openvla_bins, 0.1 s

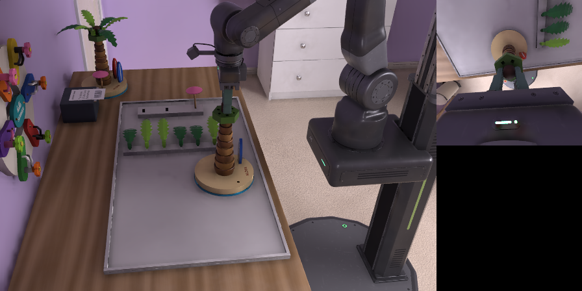R 22 -104 1193, -2 82 57, -7 -57 82, 25. Base. Camera 838, 2 -82 -57

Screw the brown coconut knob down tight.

128 128 128 127 162 152 42 128 128 128
